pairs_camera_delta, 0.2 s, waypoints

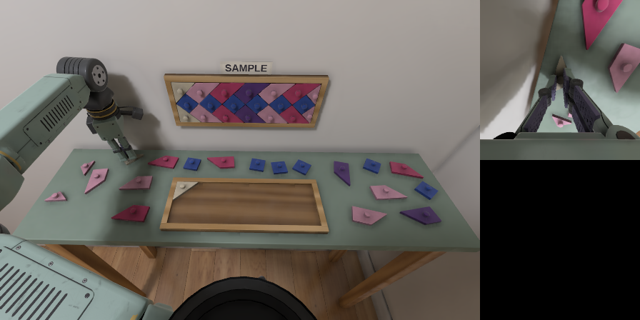R -332 -22 674, 0 65 76, 32 72 -62, 10. Base. Camera 510, 0 -67 -74

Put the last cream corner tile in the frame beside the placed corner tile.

position x=+1 y=-6 z=-9 rotation rx=+0.0 ry=+0.2 rz=+0.2 grip=-10
